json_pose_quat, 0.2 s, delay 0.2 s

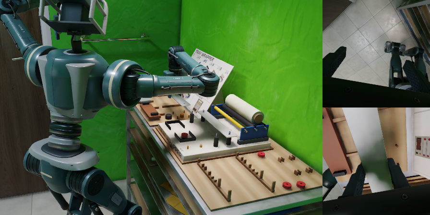R 451 -206 113, 0 0 -100, 79 -62 0, 43. L 357 412 328, 0 0 -100, 0 -100 0, 110. Base. Camera -857 -905 640, 80 47 -37, 52 -86 3
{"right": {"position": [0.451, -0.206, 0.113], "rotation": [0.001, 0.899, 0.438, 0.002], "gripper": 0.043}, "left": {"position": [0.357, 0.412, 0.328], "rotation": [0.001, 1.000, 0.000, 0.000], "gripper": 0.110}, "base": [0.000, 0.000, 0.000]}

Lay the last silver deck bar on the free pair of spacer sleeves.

{"right": {"position": [0.393, -0.286, 0.117], "rotation": [-0.001, 0.901, 0.433, -0.002], "gripper": 0.032}, "left": {"position": [0.356, 0.412, 0.328], "rotation": [0.000, 1.000, 0.000, 0.000]}}
